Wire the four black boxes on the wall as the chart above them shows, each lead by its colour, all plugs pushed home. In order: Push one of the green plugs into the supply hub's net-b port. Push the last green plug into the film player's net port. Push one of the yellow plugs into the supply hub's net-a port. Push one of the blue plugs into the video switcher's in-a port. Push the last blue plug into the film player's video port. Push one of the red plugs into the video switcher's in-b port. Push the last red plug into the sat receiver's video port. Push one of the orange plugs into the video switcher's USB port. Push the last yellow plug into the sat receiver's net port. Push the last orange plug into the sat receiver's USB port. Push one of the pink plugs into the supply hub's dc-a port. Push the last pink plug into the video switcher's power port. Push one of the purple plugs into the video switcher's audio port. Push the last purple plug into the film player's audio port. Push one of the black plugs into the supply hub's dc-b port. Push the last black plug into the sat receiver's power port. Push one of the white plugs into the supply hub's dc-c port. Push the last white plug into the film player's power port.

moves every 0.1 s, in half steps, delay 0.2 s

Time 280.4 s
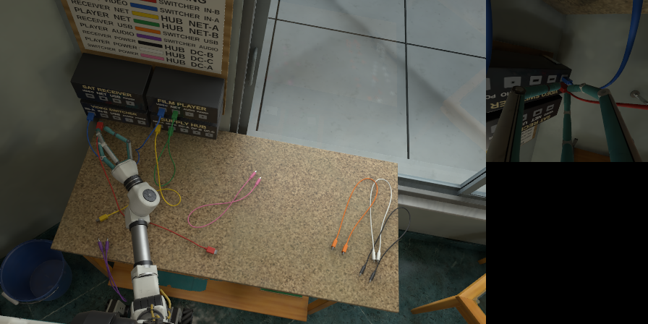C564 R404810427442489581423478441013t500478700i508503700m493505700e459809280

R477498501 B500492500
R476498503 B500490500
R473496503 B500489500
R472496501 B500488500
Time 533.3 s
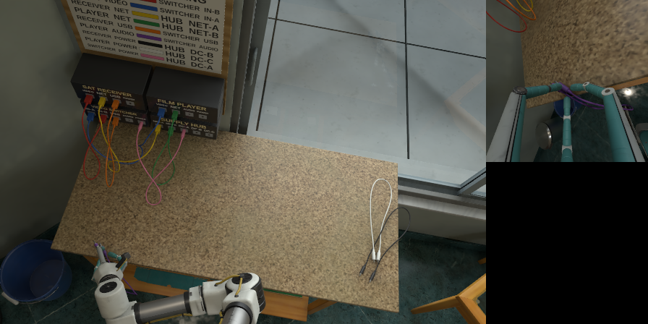C564 R413850332470575558535566433023t500481699i513507700m483510699e525789292

Rm511494501
Rm510494501
Ri498499500
hold
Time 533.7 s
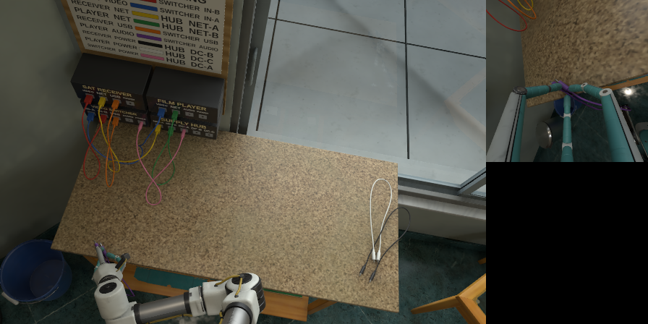C564 R413849331469575558535566433018t500481699i509505700m486509702e525789291

hold
hold
hold
R502502507501502499500
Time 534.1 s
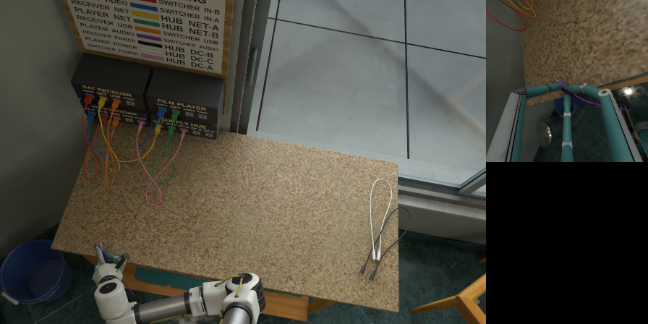C564 R413849331469575558535566433016t500481699i508505700m487508702e525789291

hold
hold
hold
hold
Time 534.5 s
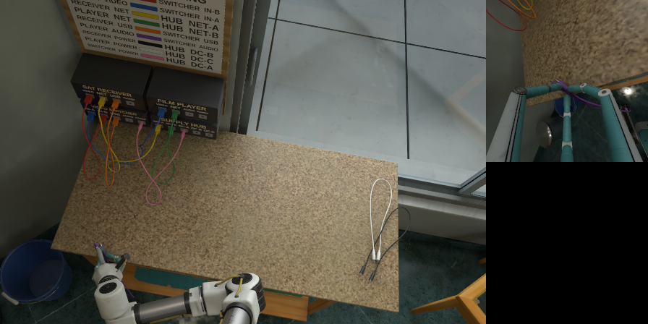C564 R413849331469576558535566433016t500481699i508504700m486508702e525789291

hold
hold
hold
hold
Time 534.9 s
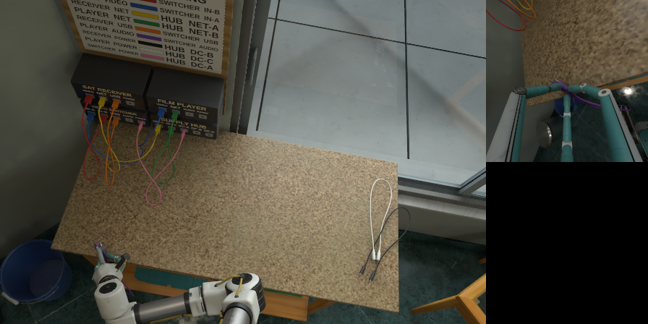C564 R413849331469576558535565433016t500481699i508504700m486508702e525789291

Rm506496496
Rm503497496
Rm500499496
Rm501498496
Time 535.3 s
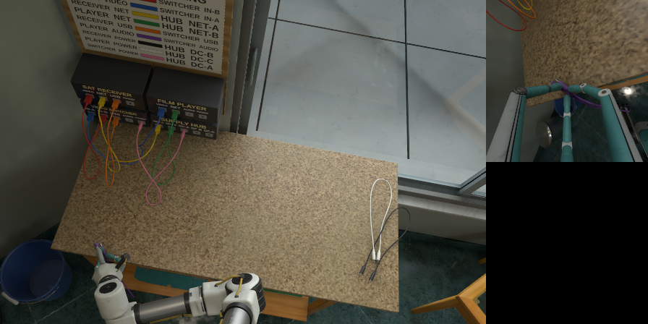C564 R413849331469576558535565433017t500481699i508504700m486508701e525789291

Rm504497496
Rm507496497
R499498499m507497500
Rm501500502
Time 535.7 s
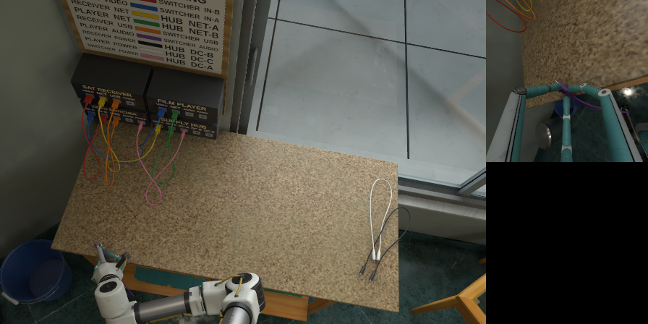C564 R413850332470575558535566433016t500481699i508504700m486507697e525789292

Rm498502503
hold
hold
hold
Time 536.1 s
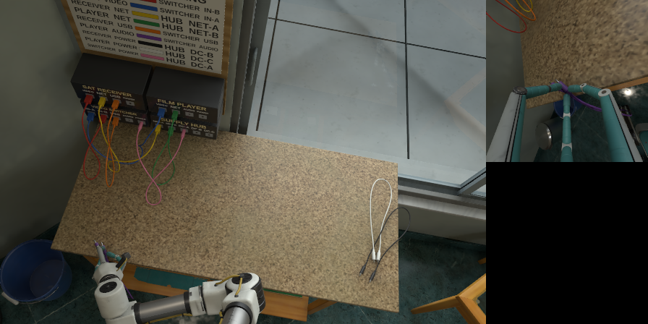C564 R413849332470575559535566433015t500481699i508505700m488506698e525789292

hold
hold
hold
hold
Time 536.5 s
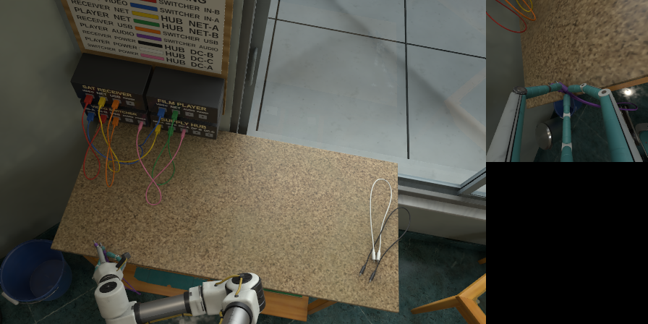C564 R413849332470575559535566433015t500481699i508505700m488506699e525789292

hold
hold
hold
hold
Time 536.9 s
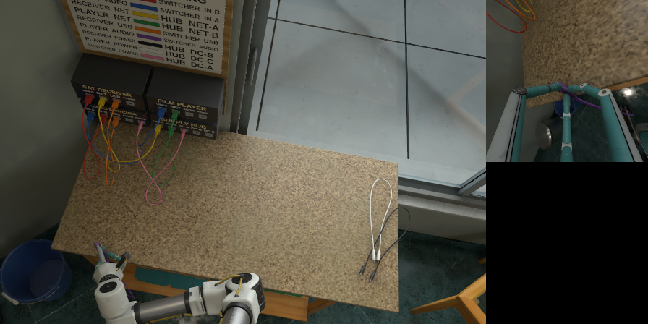C564 R413850332470575559535566433015t500481699i508505700m488506699e525789291

hold
hold
hold
hold
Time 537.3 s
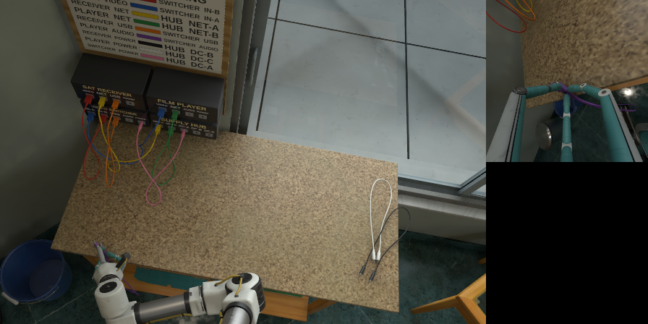C564 R413850332470575559535566433015t500481699i508505700m488506699e525789291

hold
hold
hold
hold
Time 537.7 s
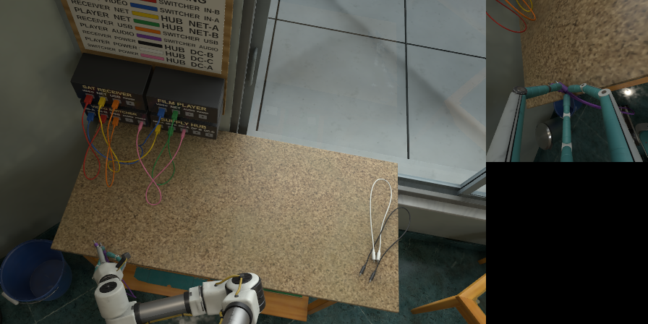C564 R413850332470575559535566433015t500481699i508505700m488506699e525789291

hold
hold
hold
hold
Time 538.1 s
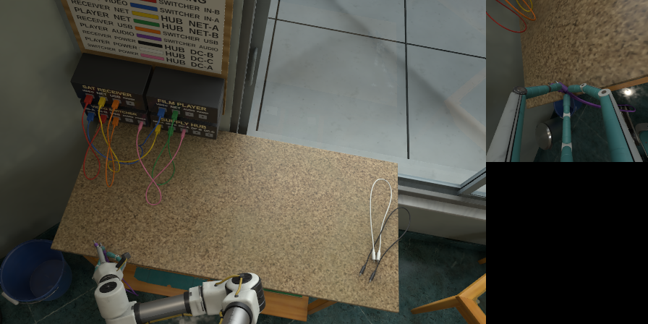C564 R413850332470575559535566433015t500481699i508505700m488506699e525789291

hold
hold
R497500500
hold
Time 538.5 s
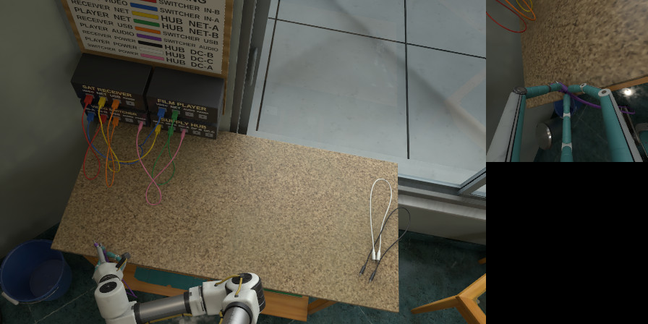C564 R413850332470575559535566433015t500481699i508505700m488506699e525789291

R496500502
R496500504
R495500506
R495500506
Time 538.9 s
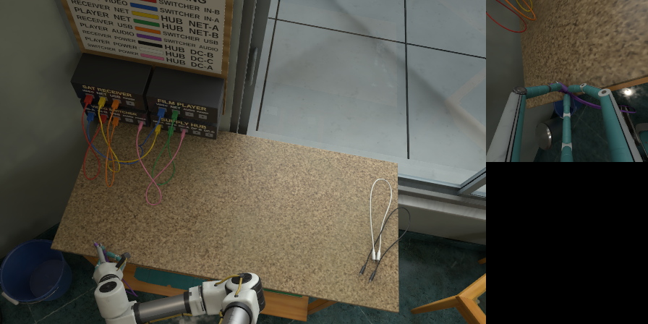C564 R413850332470575558535566433015t500481699i508505700m488506699e524789292

hold
R494500503
R496500502
hold
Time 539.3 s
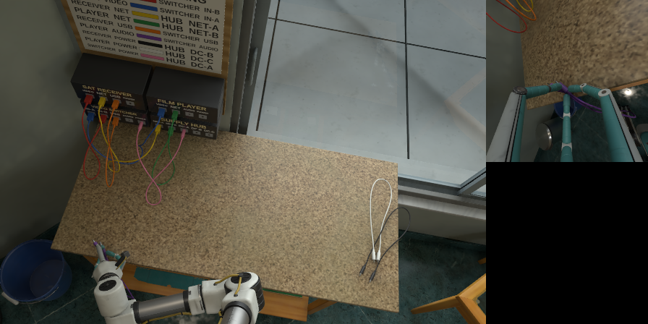C564 R412850333470575558535566433015t500481699i508505700m488506699e524789292

hold
hold
Rm504498501
hold
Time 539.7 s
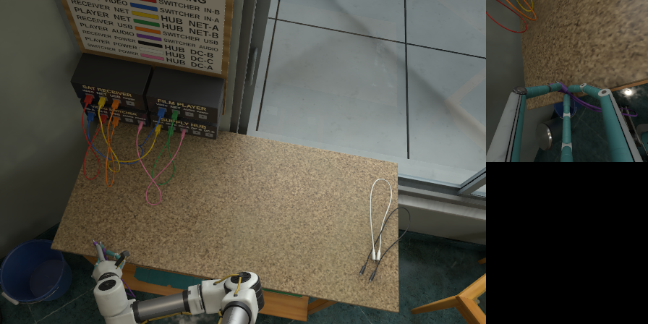C564 R412850334470575558535566433015t500481699i508505700m488506699e524789292

hold
hold
Ri498500499
hold
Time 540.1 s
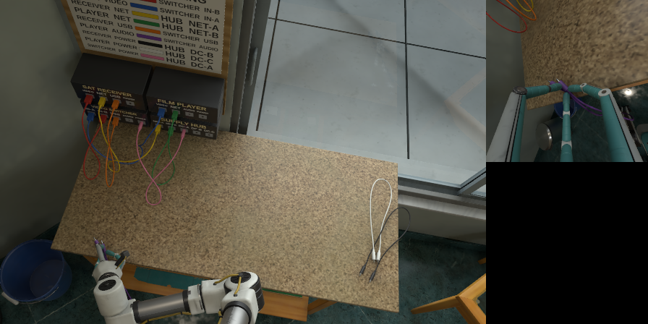C564 R412850334470575558535566433013t500481699i508504700m491504700e524789292

Ri497500499
Ri497500499m503501499
Rm504501499
Ri496500500m506501499
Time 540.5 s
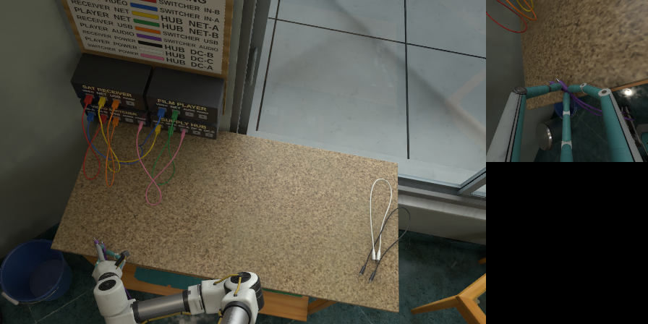C564 R412850334470575558535566433012t500481699i508504699m491504700e524789292

Rm507502499
Ri496501500m508502499
hold
Ri496500498m508501498
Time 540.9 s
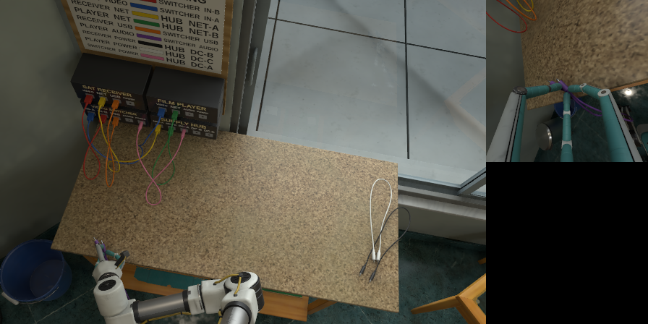C564 R412850334470575559535566433012t500481699i508504700m492504700e524789292

Ri495500498m508501497
hold
hold
hold
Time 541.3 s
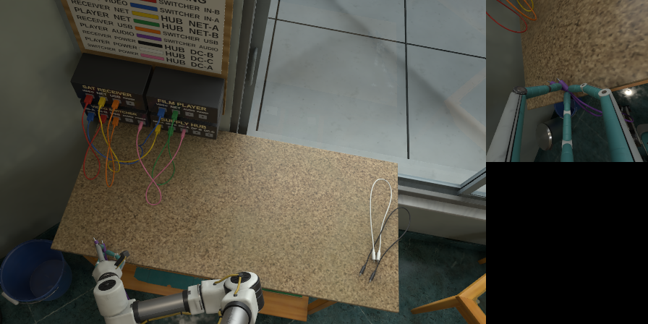C564 R412850334470575559535566433012t500481699i508505700m493504700e524789292

hold
hold
hold
hold
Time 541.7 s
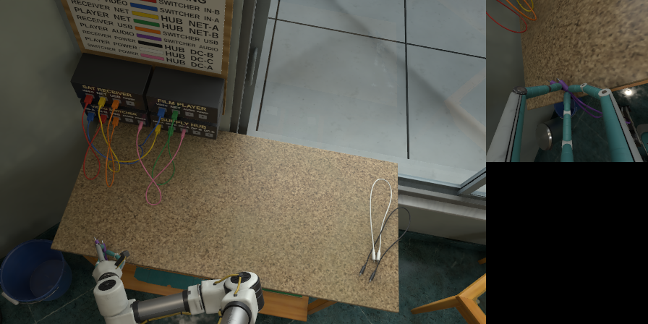C564 R412850334470575559535566433012t500481699i508505700m493504699e524789292

hold
hold
hold
hold
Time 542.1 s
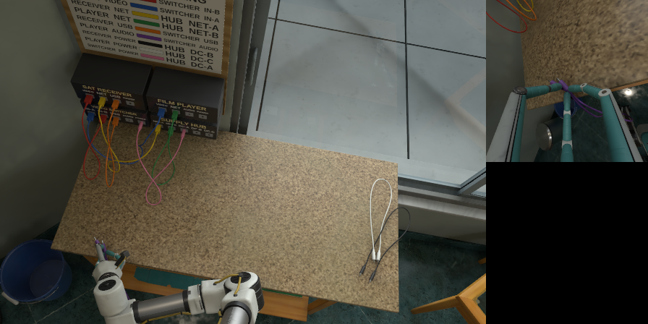C564 R412850334470575559535566433012t500481699i508505700m493504699e524789292

hold
hold
hold
R499500501
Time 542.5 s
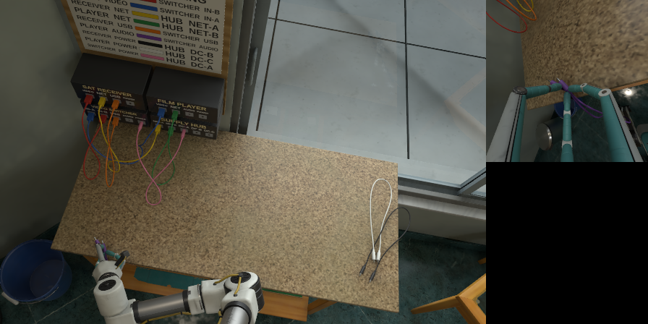C564 R412850334470575559535566433012t500481699i508505700m493504699e524789292

R497500503
R496500507500502500500
R493498510500504500500
R491498516500508500500
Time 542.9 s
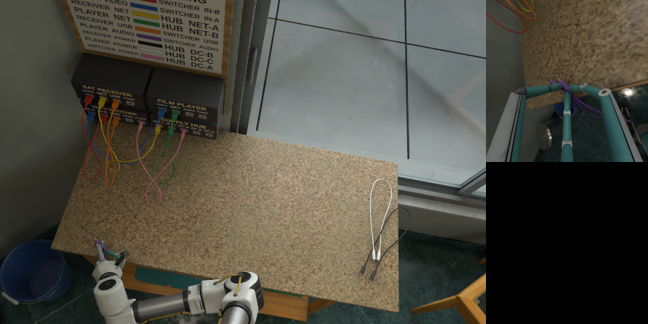C564 R412850334470575558535566433012t500481699i508505700m493504699e524789292

R492500520500512500500
R493500523500518500500
R494500524500524500500
R497500527500528500500
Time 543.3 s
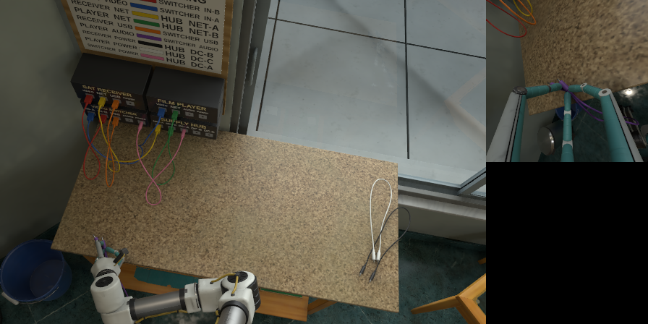C564 R411850337473575560531566431012t500481699i509505700m494505699e521789293

R500500530501532499500
R503500530501534499500
R504500528501534499500
R504500522500528500500
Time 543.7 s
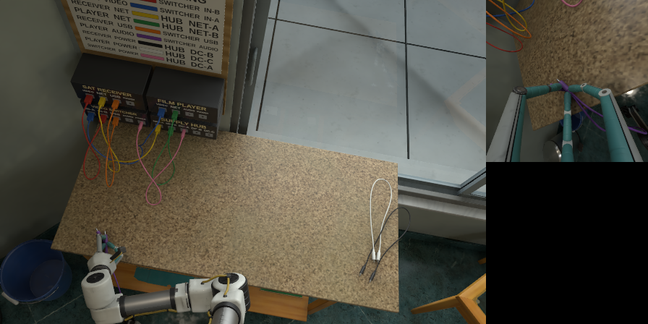C564 R412850342484575564519566427012t500481699i509505700m494505699e515792292

R503500514500522500500
R503500508
hold
hold
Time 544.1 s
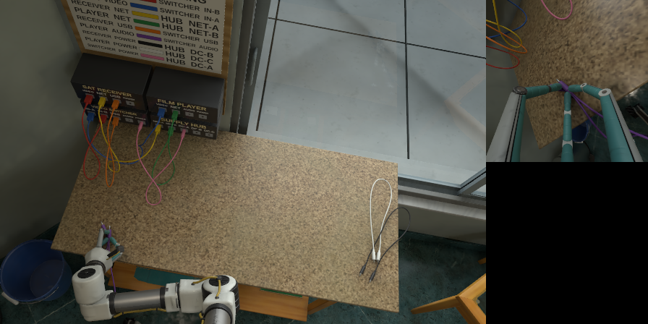C564 R414850346494576565506566425012t500481699i509505700m494505699e508794291

hold
hold
hold
hold
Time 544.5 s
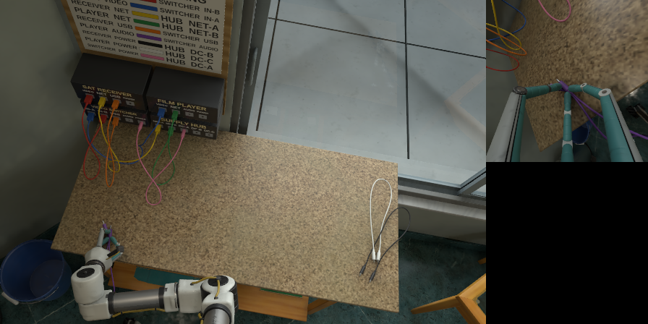C564 R414850346495575565506566425012t500481699i509505700m494505699e507794291

hold
R502500504500506500500
R508500510500512500500
R515500516501518499500
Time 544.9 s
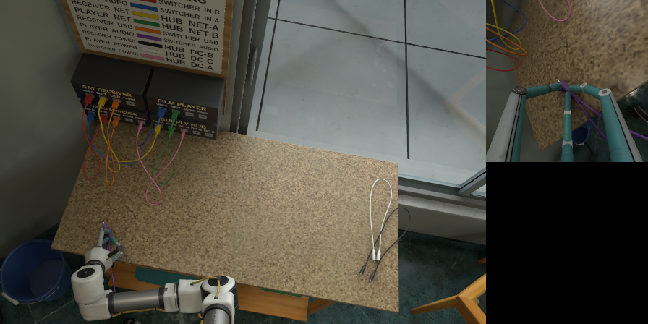C564 R414850346495575565506566425012t500481699i509505700m494505699e507794291

R522502523501524499500
R528502526501530499500
R533500530499532499500
R535500529499532499500
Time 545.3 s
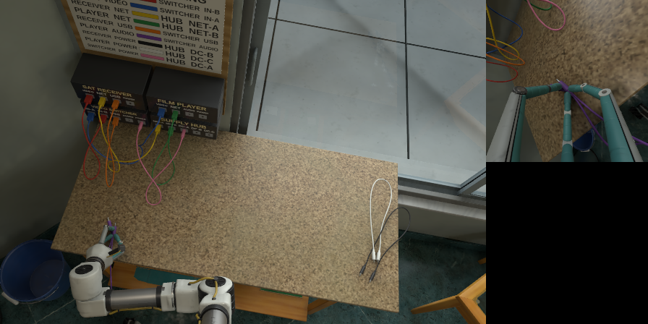C564 R417850349503575566497566425012t500481699i509505700m494505699e505795290

R540500528500532500500
R545500525501530499500
R549500523501530499500
R550500519501528499500
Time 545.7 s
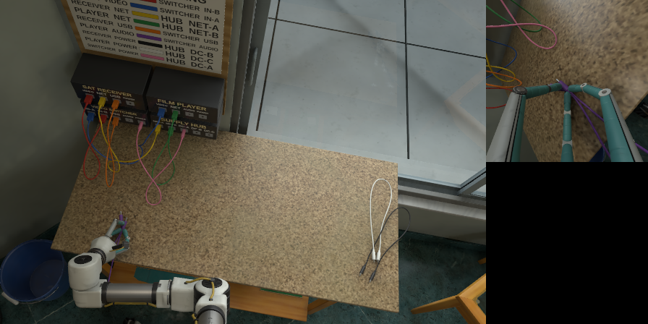C564 R425850354515576564482565426012t500481699i509505700m494505699e502796289

R552500517501528499500
R552500515501526499500
R552500512500526500500
R549500509500524500500
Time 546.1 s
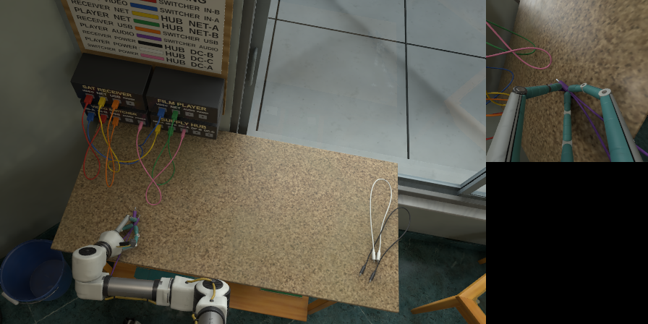C564 R434850358526575561471566431012t500481699i509505700m494505699e502796289

R546500506500522500500
R538500505500518497500
R529500504500512497500
R517500502501508499500
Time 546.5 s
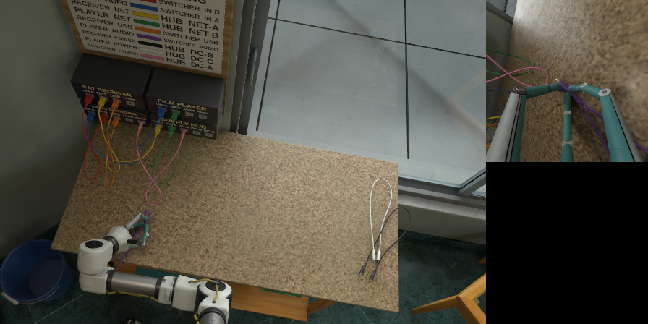C564 R443850359534575556461566435012t500481699i509505700m494505699e503797288

hold
hold
hold
hold
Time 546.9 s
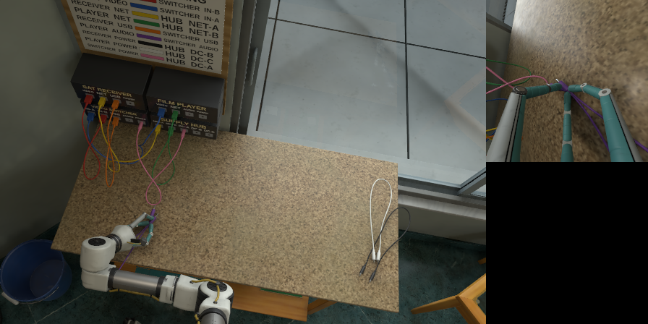C564 R446850360537575555458566438012t500481699i509505700m494505699e504797287

hold
hold
R499498499
R499496499
R500492497
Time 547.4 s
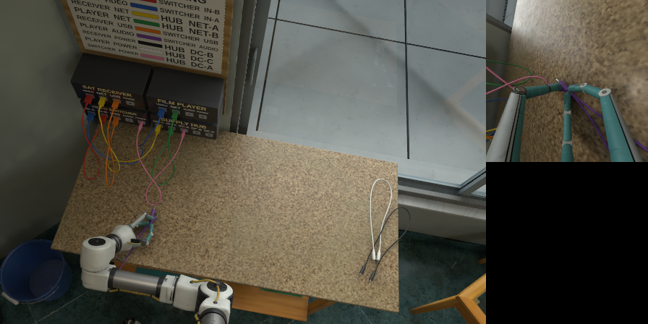C564 R446850360537575555458566438012t500481699i509505700m494505699e504797287

R501486496
R504482493
R508478491
R514478488
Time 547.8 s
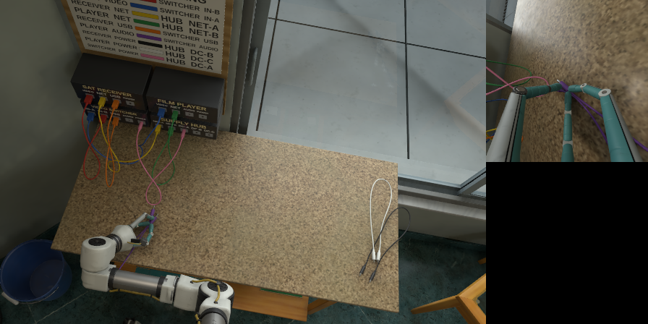C564 R447849360537575555458566438011t500481699i508505700m496506699e504797287

R519480485
R523484483
R523486481499500499500
R519490485
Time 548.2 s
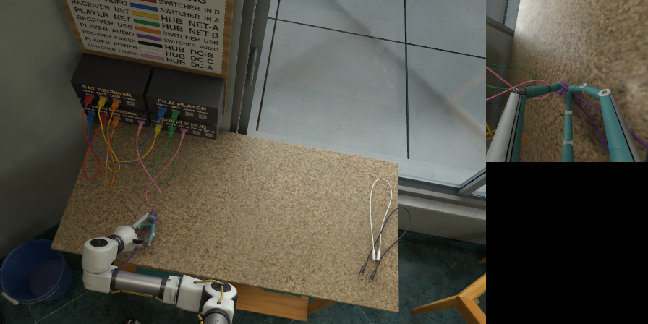C564 R449846358537575555458566438011t500481699i508505700m496506699e507797287

R514492488
R507496493
hold
hold
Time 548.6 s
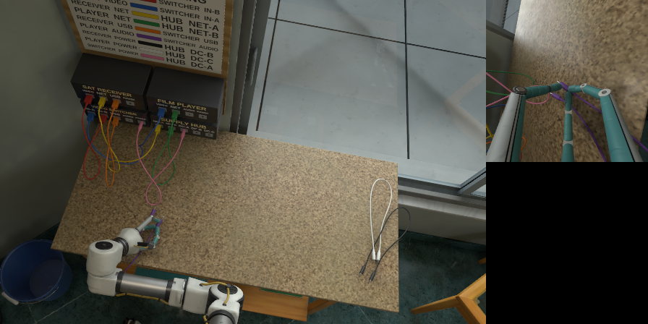C564 R453844356537575554458566437011t500481699i508505700m496506699e511797286

hold
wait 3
R507498501
R517498505500502500500
R533498508500504500500
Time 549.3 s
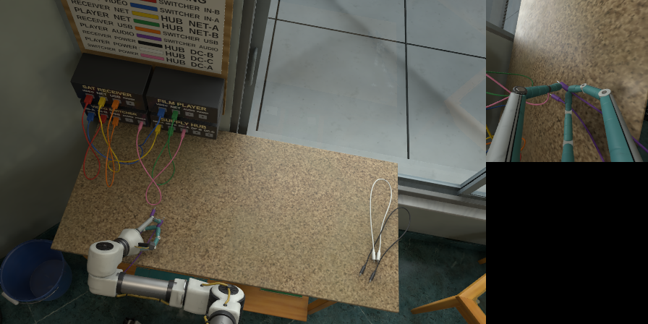C564 R454844355537575554459566437011t500481699i508505700m496506699e511797285

R543500509
R552500512500504500500
R556500513500506500500
R556500516501506501500
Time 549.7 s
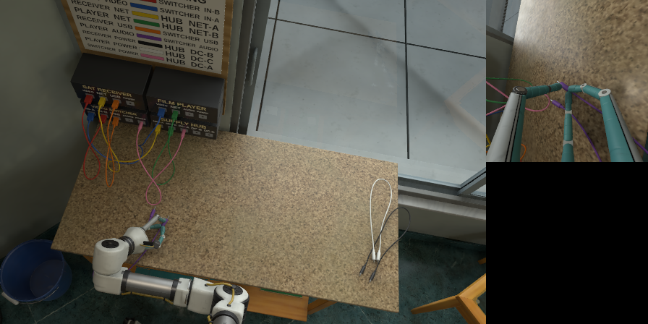C564 R459844356538575554457566438011t500481699i508505700m496506699e515797285

R554502514500506500500
R549504509501506499500
R540506507
R531512501
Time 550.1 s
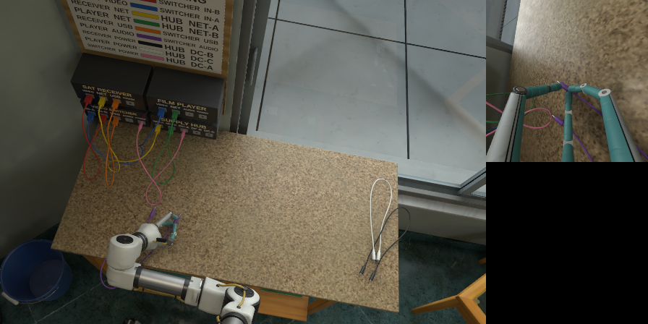C564 R469844359539575553455566439011t500481699i508505700m496506699e522796284

R524514497
R520514496
R515512495
R511510497
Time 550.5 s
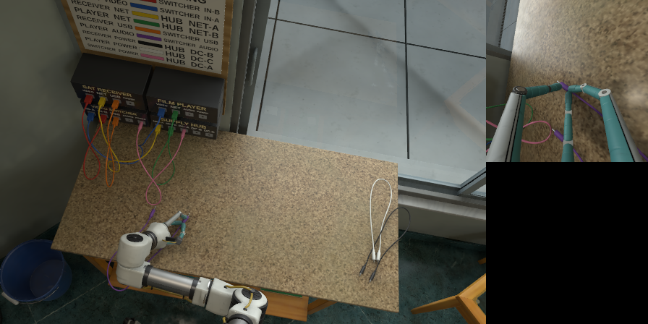C564 R475846360541575552454566440011t500481699i508505700m496506699e527795282

R508508497
hold
hold
hold
